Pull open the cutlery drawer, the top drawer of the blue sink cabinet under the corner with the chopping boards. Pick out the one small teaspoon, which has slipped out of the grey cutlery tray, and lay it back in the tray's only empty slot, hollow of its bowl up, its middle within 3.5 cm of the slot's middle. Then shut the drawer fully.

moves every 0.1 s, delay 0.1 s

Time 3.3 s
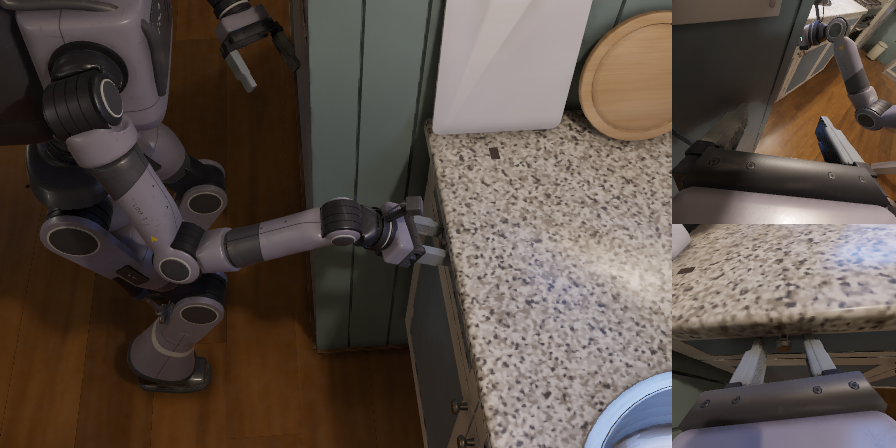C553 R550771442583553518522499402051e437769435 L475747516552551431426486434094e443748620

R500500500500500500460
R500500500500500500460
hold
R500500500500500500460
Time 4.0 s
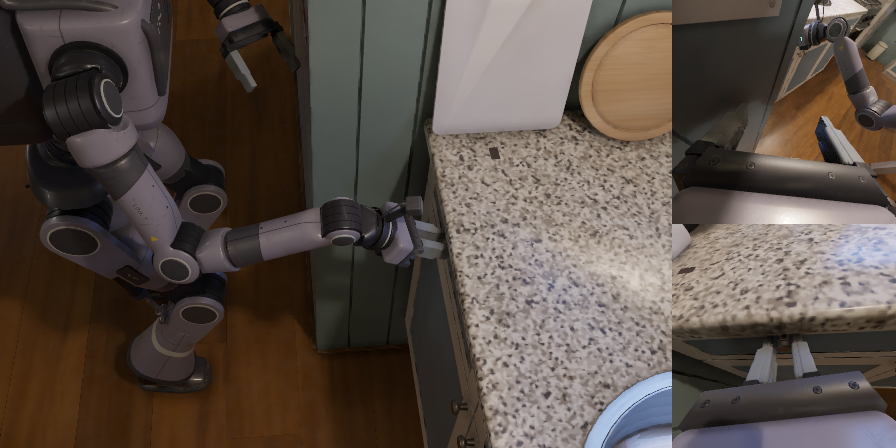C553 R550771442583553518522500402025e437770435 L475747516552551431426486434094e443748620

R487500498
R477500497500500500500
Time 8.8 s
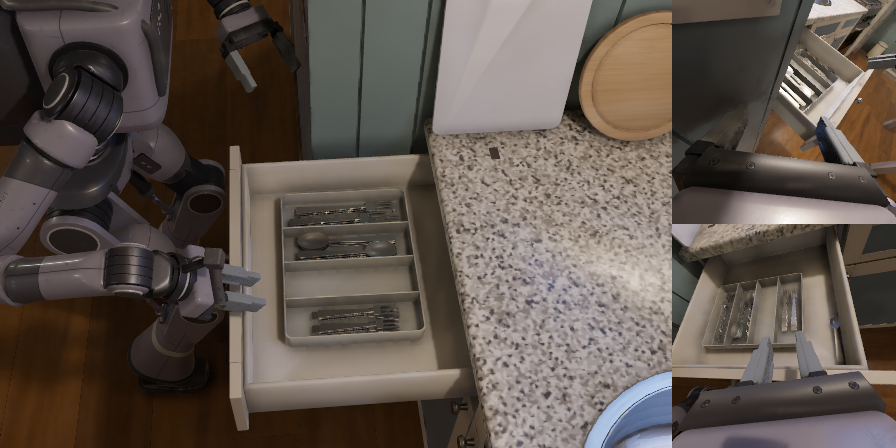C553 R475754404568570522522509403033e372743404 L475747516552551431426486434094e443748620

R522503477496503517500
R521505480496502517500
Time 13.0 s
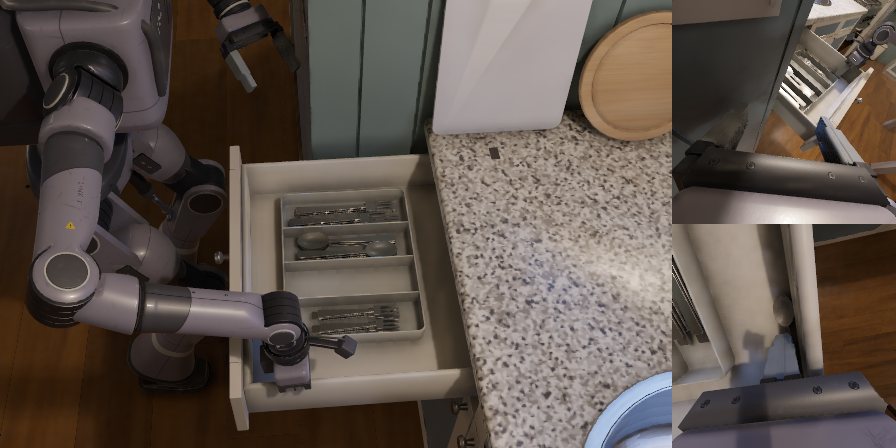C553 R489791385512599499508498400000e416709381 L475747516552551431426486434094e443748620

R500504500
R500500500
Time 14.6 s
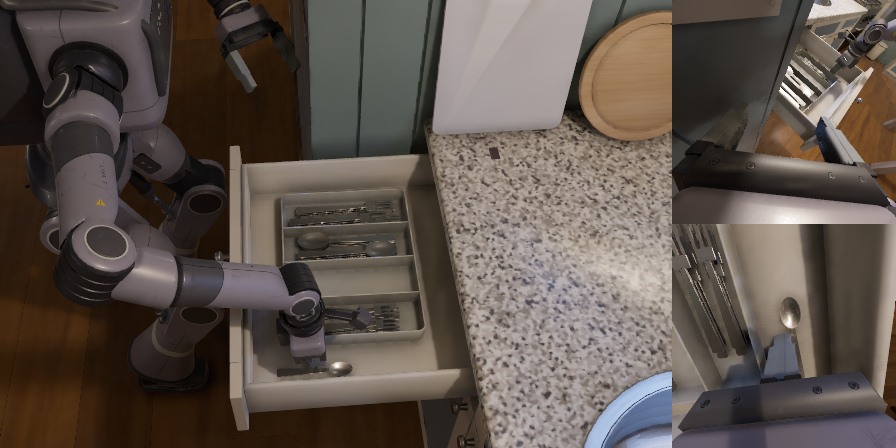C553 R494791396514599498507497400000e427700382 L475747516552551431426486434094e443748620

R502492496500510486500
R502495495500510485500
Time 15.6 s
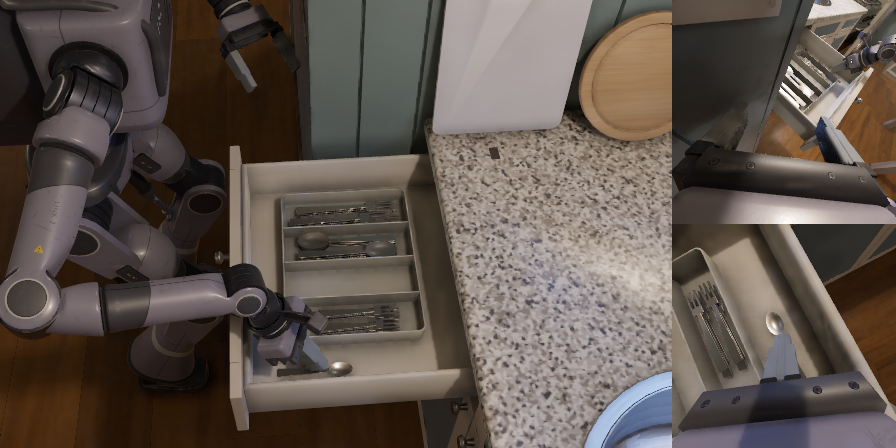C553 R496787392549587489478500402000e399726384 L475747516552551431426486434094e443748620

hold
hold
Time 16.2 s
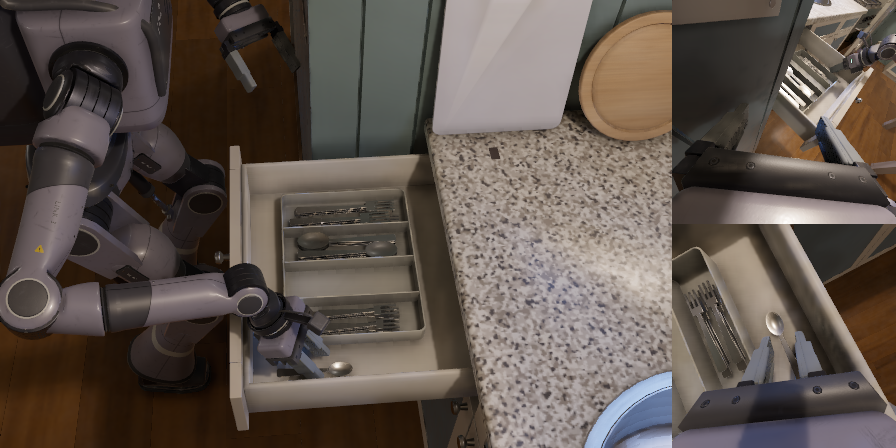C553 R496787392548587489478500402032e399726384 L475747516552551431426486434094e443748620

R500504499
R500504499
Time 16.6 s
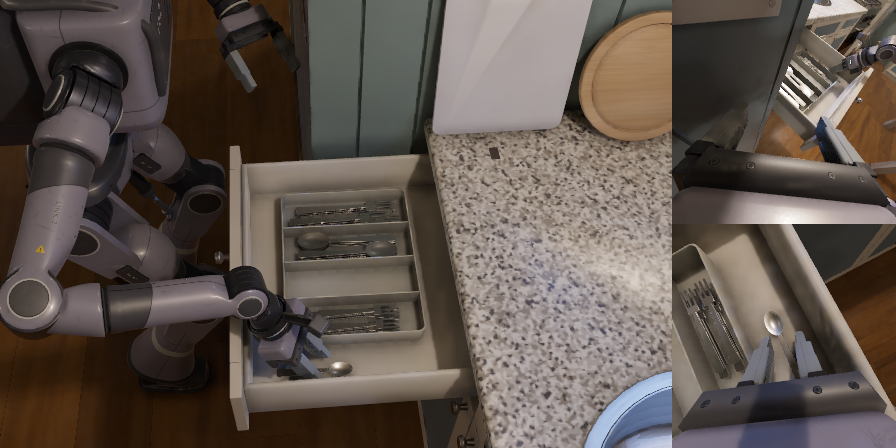C553 R496788392548587489478500402032e400726384 L475747516552551431426486434094e443748620

R500505499e502498499
R500504499e502497499
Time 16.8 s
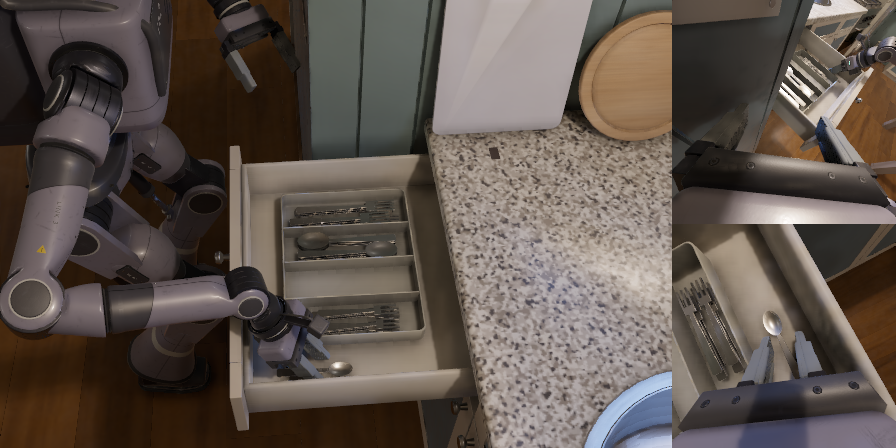C553 R496789392548587488477499403032e400726384 L475747516552551431426486434094e443748620

R500505500
R500505500
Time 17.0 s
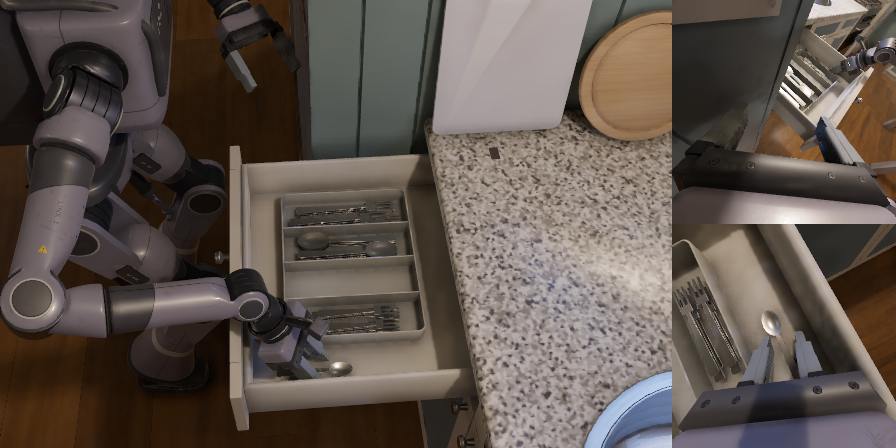C553 R496790392548587488477499403032e401726384 L475747516552551431426486434094e443748620

R500504500
R500505500
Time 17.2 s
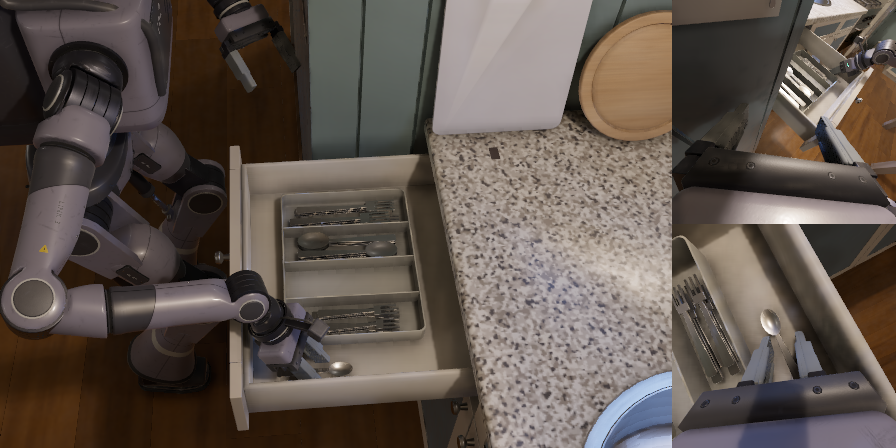C553 R496791392548587488477499403032e401726384 L475747516552551431426486434094e443748620

R500500500
hold
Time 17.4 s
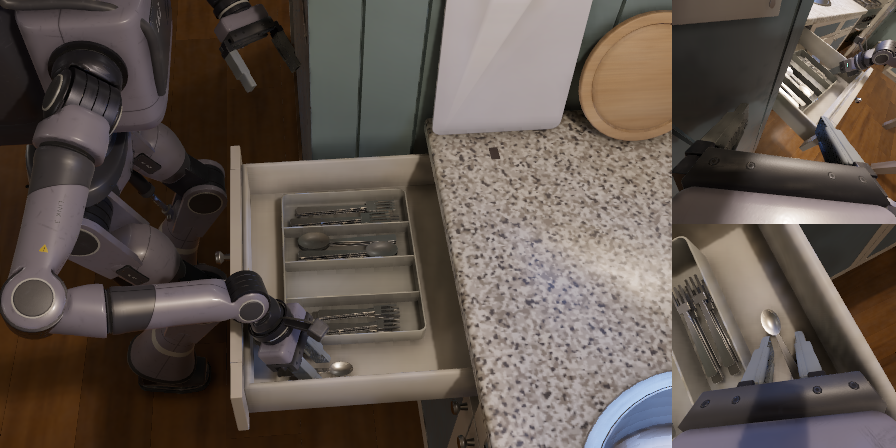C553 R496791392548587488477500403032e401726384 L475747516552551431426486434094e443748620

hold
hold
hold
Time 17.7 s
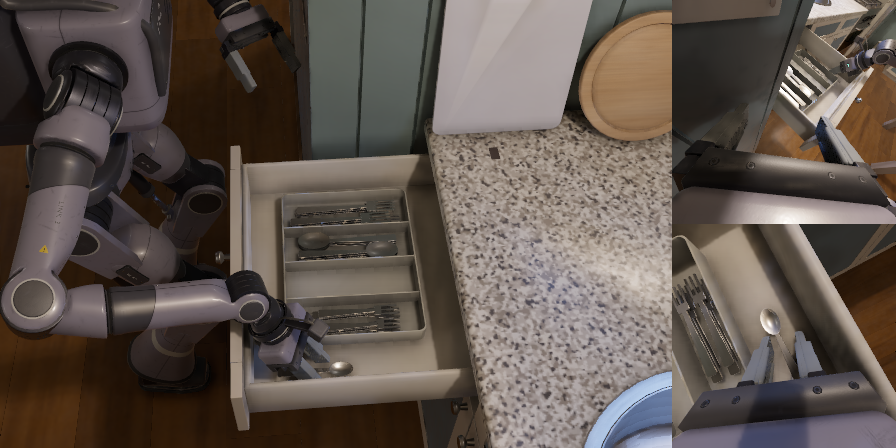C553 R496791392548587488477500403032e401726384 L475747516552551431426486434094e443748620

hold
R500500500500500500468
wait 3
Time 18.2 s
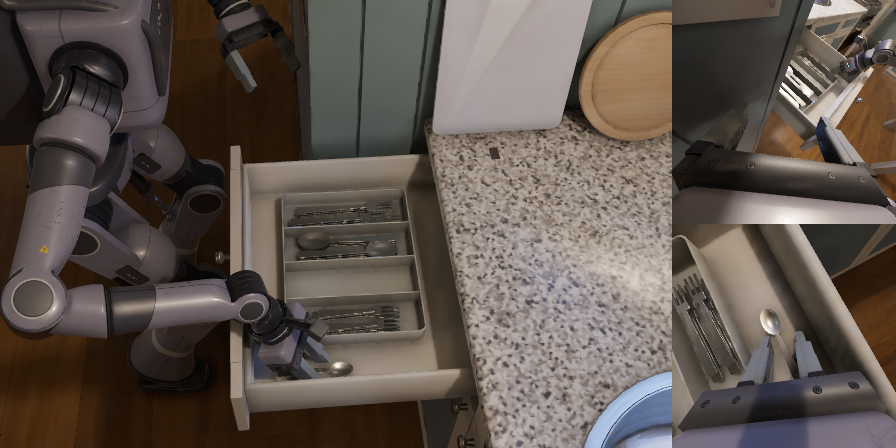C553 R496791392548587488477500403032e401726384 L475747516552551431426486434094e443748620

hold
hold
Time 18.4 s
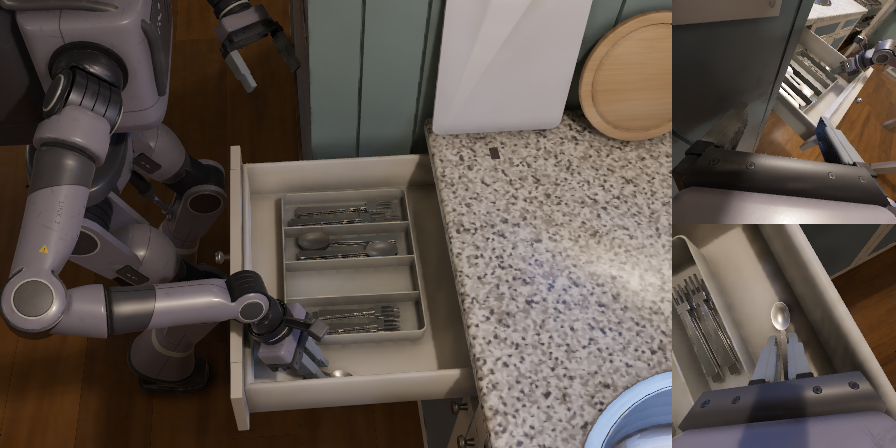C553 R496791392548587488477500403015e401726384 L475747516552551431426486434094e443748620

R500497500
R500488500500499500500
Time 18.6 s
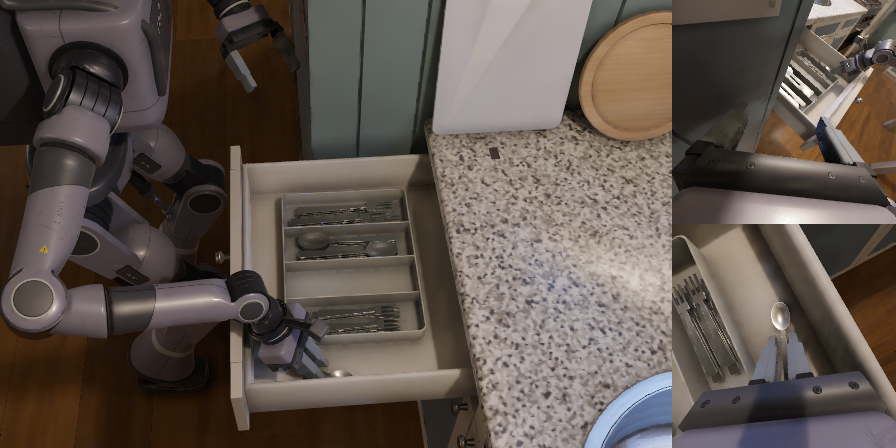C553 R496791392548587488477500403015e401726384 L475747516552551431426486434094e443748620

R502478503500498499500
R505468509500498497500
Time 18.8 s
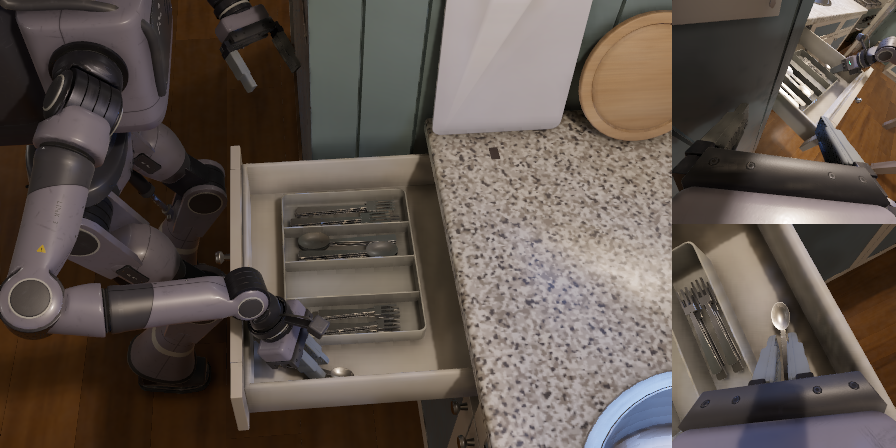C553 R496786392549587489479500402015e399726384 L475747516552551431426486434094e443748620

R510465517499497494500
R517472529498495491500e508496498
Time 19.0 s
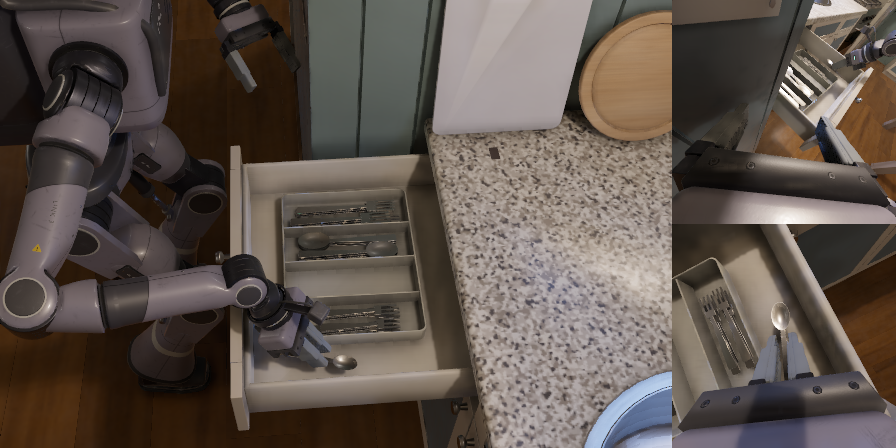C553 R498778396553584490481500402015e399726384 L475747516552551431426486434094e443748620

R522480538498495489500e516493496
R521485544498495488500e520490495
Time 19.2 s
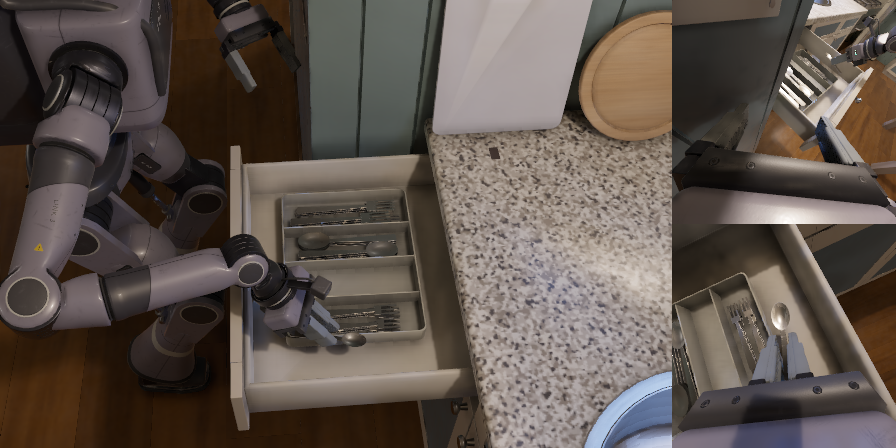C553 R503773404560579490485500401015e403724383 L475747516552551431426486434094e443748620

R517489544498495490500e525486495
R511492536499495495500
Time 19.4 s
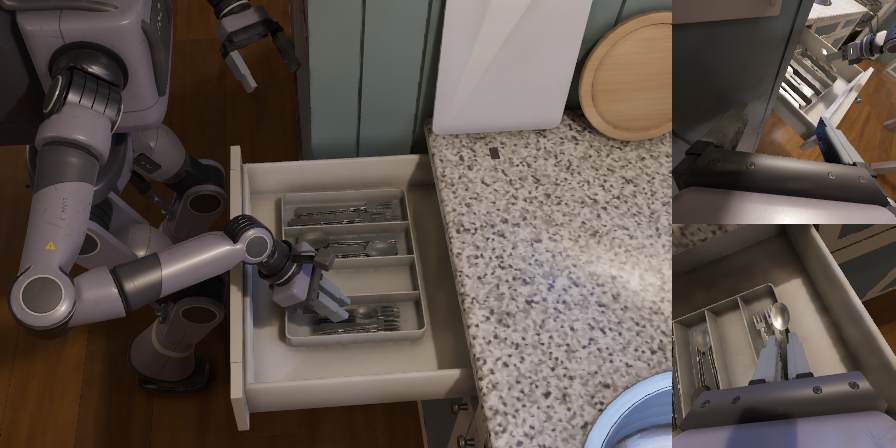C553 R506771414566574491488499401015e408721382 L475747516552551431426486434094e443748620

R506495528500496499500e523483497
R503497525501497501500e519494500
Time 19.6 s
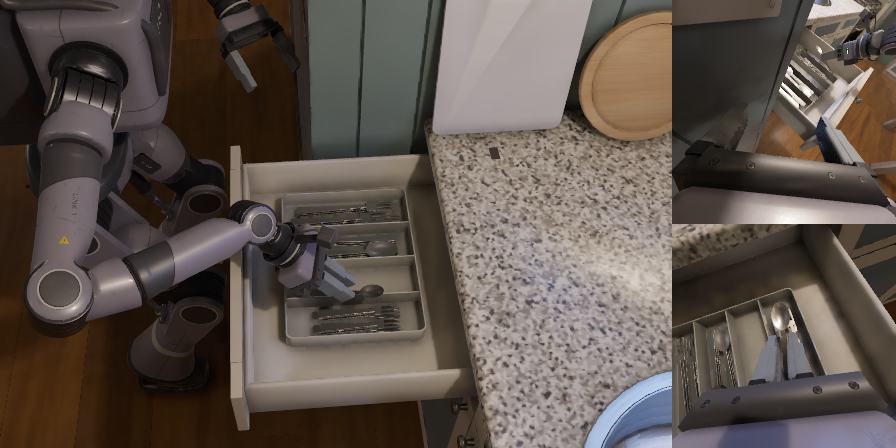C553 R508770419567574493491499400015e411719382 L475747516552551431426486434094e443748620

R503499522500497503500e514514504
R504504522501494508500e515529509
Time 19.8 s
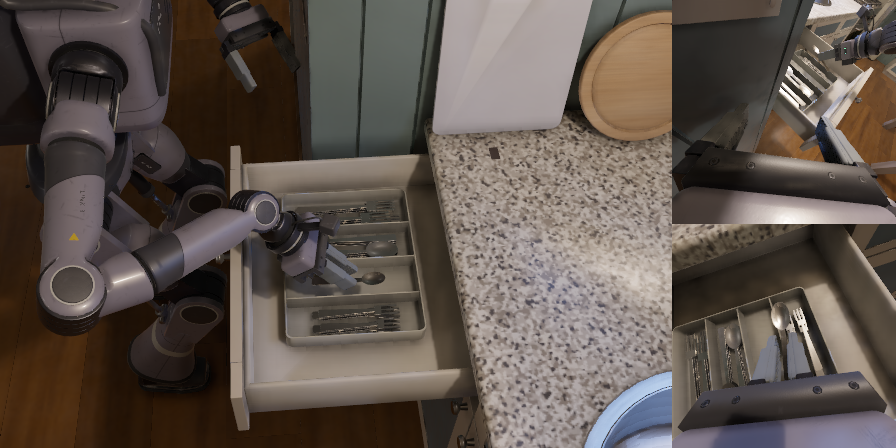C553 R508769425566575495494498400015e417720382 L475747516552551431426486434094e443748620

R505509522501492512500
R505515518501492513500
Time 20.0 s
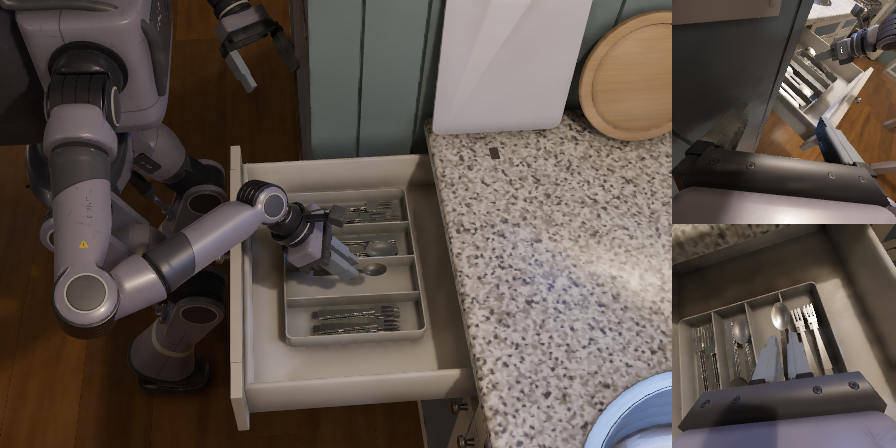C553 R509771430559581499500499400015e421727385 L475747516552551431426486434094e443748620

R505519513501493511500
R503520506501496506500
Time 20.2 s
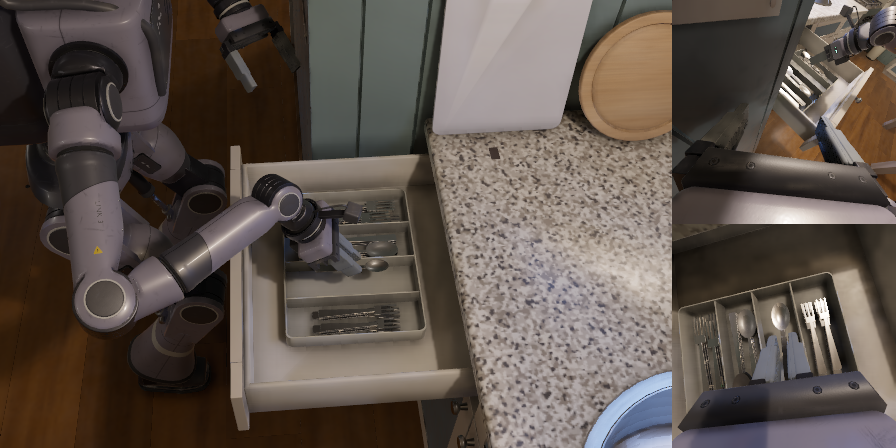C553 R510776433552586503505500400015e425733388 L475747516552551431426486434094e443748620

R501517502
R500509500500500500500
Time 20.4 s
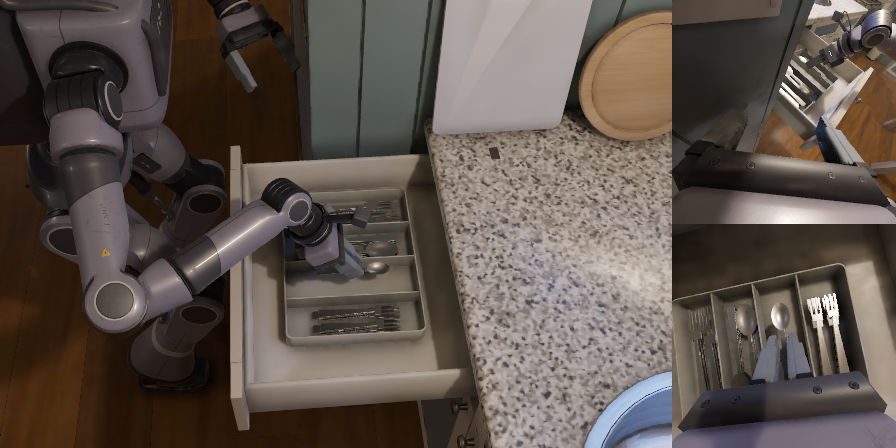C553 R511780434550586504507500400015e425735389 L475747516552551431426486434094e443748620

hold
hold
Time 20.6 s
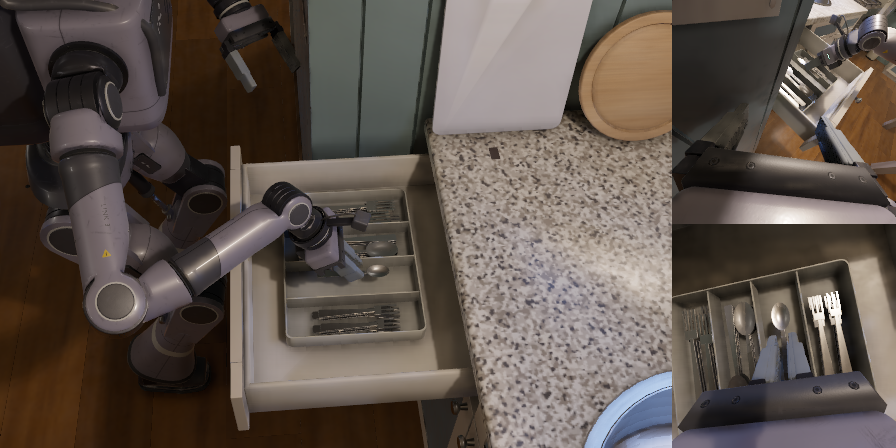C553 R511780434550586504507500400015e425735389 L475747516552551431426486434094e443748620

R499508500
R499516500
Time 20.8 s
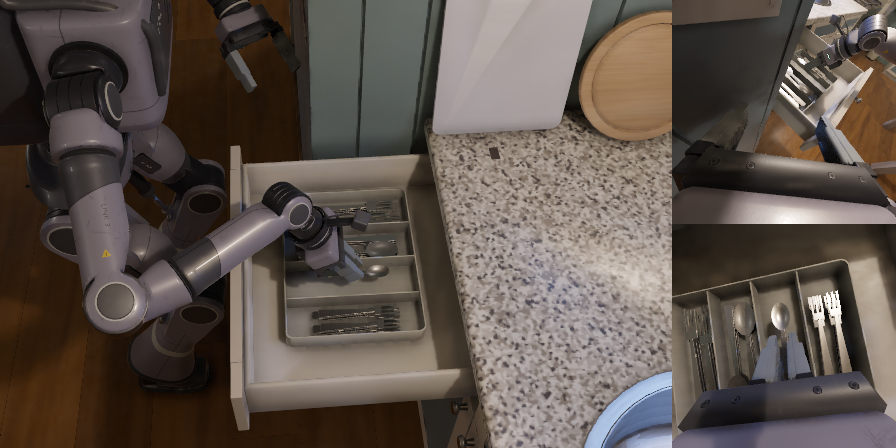C553 R511781434550586503507500400015e425735389 L475747516552551431426486434094e443748620

R499517501
R500514500
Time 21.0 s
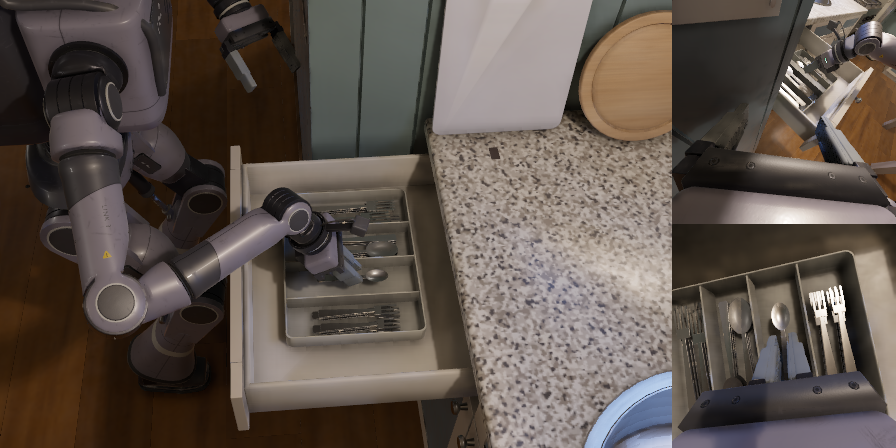C553 R510785434550586503507500400015e424737390 L475747516552551431426486434094e443748620

R500513500
R500512500
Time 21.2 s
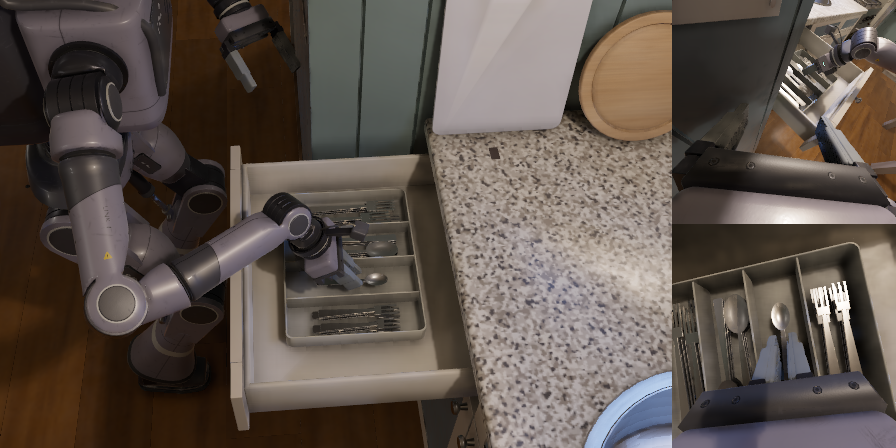C553 R510788434550586503507500400015e424738390 L475747516552551431426486434094e443748620

R500507500
R500502500
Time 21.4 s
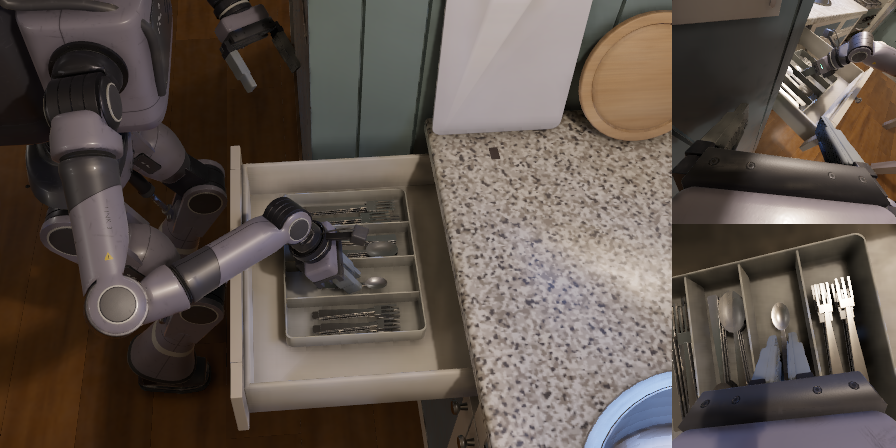C553 R510790434550586504506500400015e424739391 L475747516552551431426486434094e443748620

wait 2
R500501500499499501510
R500501500499499501506
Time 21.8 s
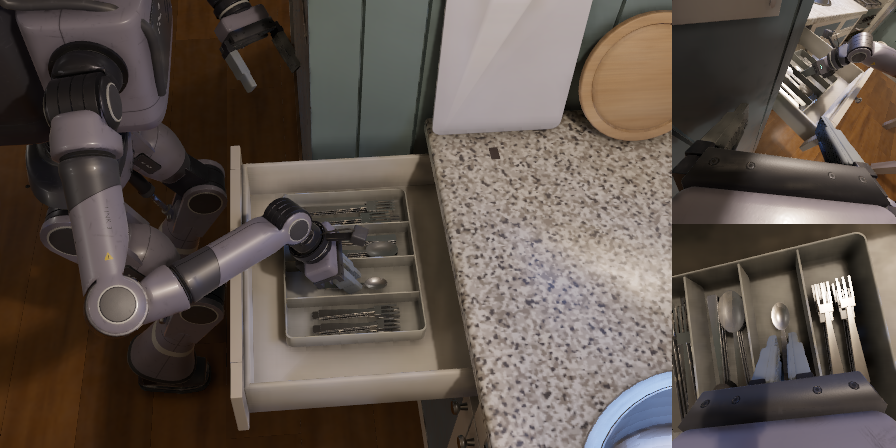C553 R510790434550586503507500400015e424739391 L475747516552551431426486434094e443748620

R500501500500500500500
hold
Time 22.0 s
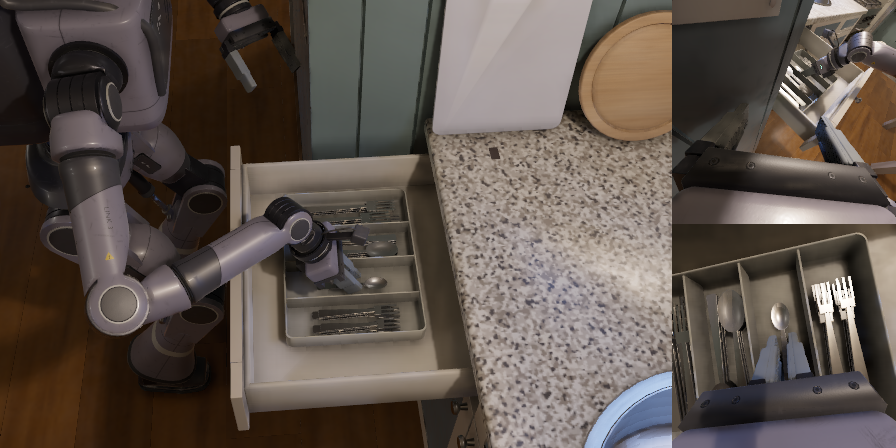C553 R510790434550587503507500400015e424739391 L475747516552551431426486434094e443748620

hold
hold
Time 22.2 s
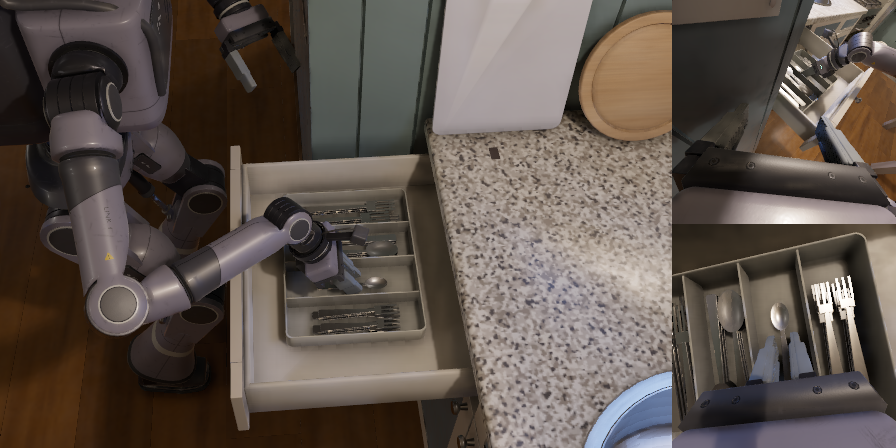C553 R510790434550587503507500400021e424739391 L475747516552551431426486434094e443748620

R500494500500500499500
R501483500500500496500
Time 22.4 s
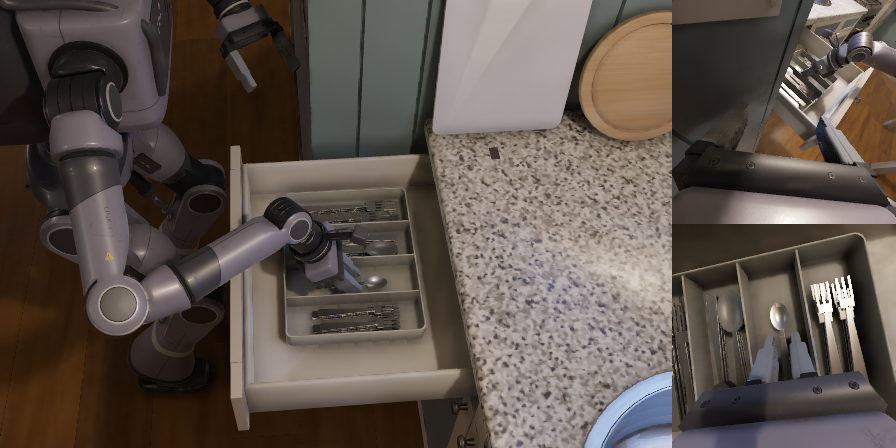C553 R510790434550587503507500400021e424739391 L475747516552551431426486434094e443748620

R502468499501500493500
R501456497501500490500
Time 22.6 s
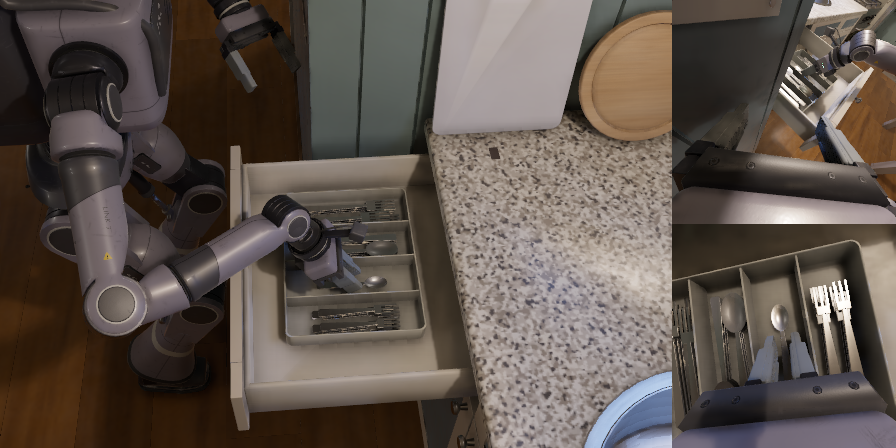C553 R510787434552585503507500400021e423737390 L475747516552551431426486434094e443748620

R500459495501500490500
R498472494502501493500
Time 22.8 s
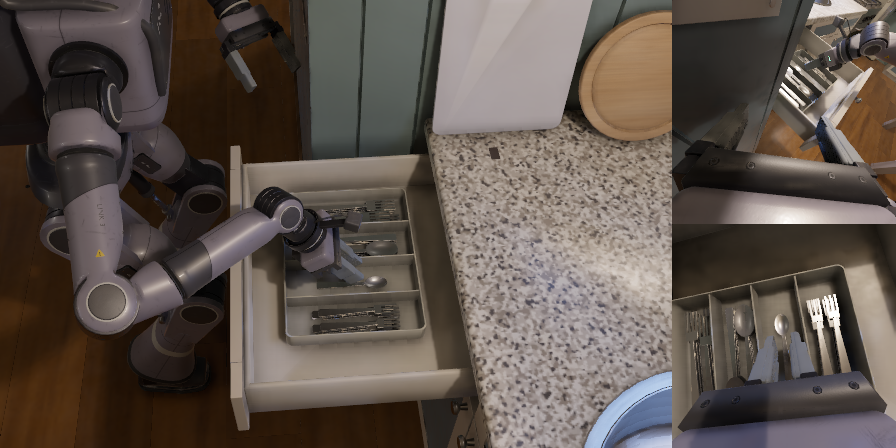C553 R511777433558581504507500400021e422732387 L475747516552551431426486434094e443748620

R497482492502501495500
R498485489501502495500e496453489
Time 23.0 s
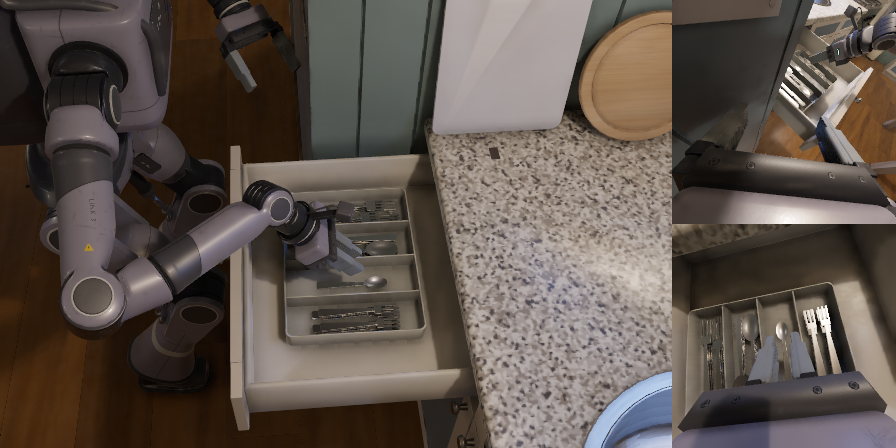C553 R510770431564577505506501400021e418721383 L475747516552551431426486434094e443748620

R498485492501501495500
R498485496502499496500e509426499
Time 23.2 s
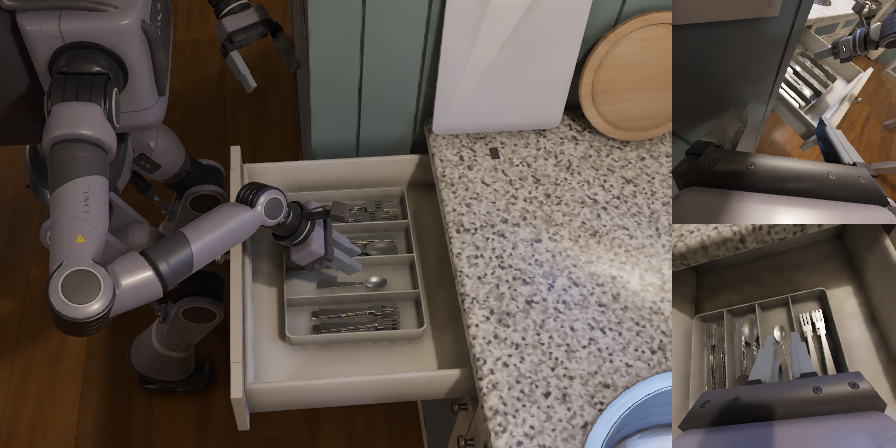C553 R510767430566575504505502400021e418715382 L475747516552551431426486434094e443748620

R495484494503500496500
R489480481503502494500
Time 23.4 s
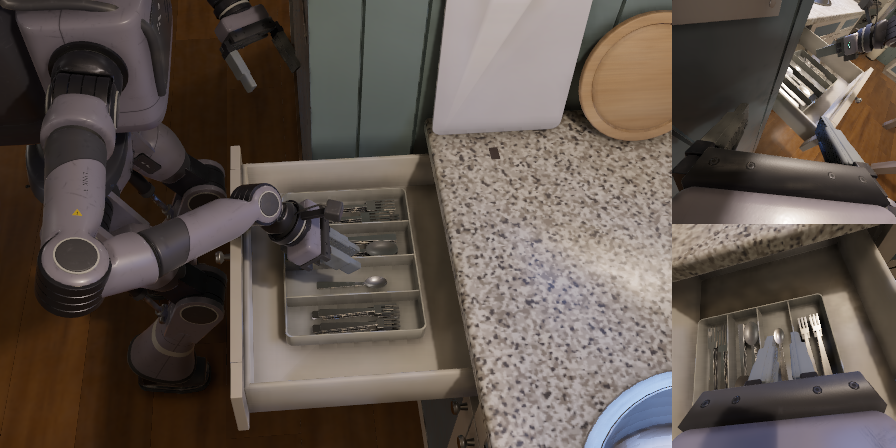C553 R509763428569572506506503400021e420692382 L475747516552551431426486434094e443748620

R483479473504502494500
R476479471504503494500
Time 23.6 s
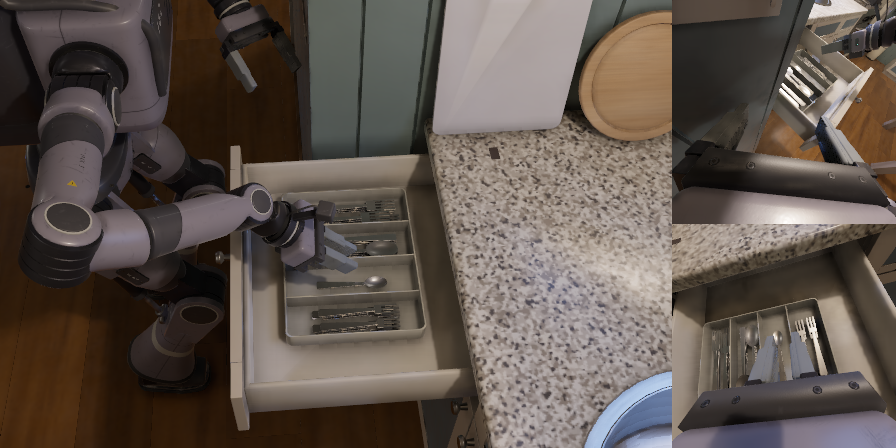C553 R507760425571570507505505400021e418685383 L475747516552551431426486434094e443748620

R468482471503502496500
R461485472502501497500
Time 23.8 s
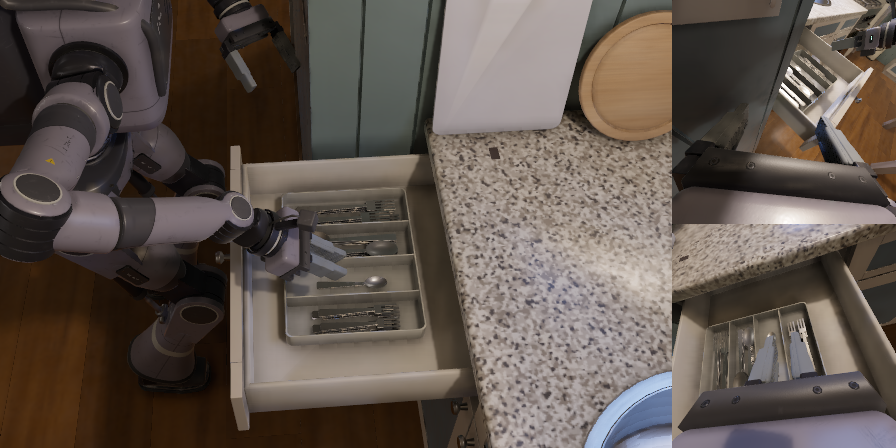C553 R502755419575566507503508400021e410676385 L475747516552551431426486434094e443748620

R456489475
R453494478
